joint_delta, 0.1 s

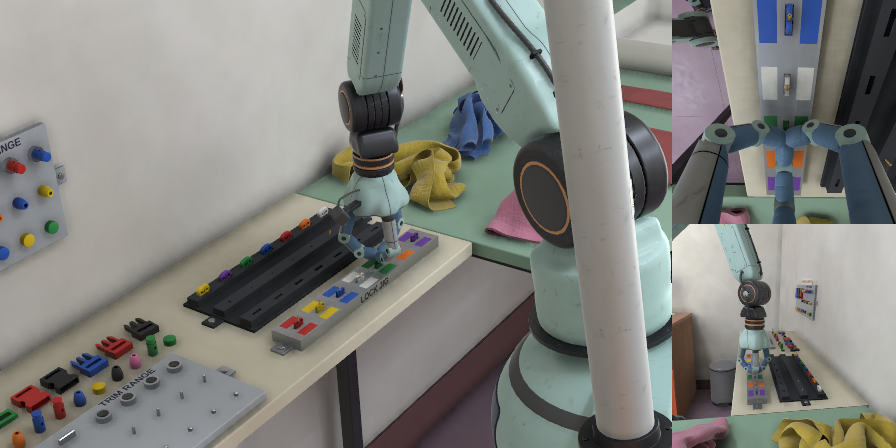R joints 41 39 111 12 24 -6, 323 -309 30, 0 0 -100, 69 -72 0, 0, tips 0 -5 132, 6 5 132, -5 4 132. Torso joints 277. Base. Camera -176 1067 855, 34 -82 -46, -94 -34 -7

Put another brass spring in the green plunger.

R500495501498504502500t499506494i488492488m505497497
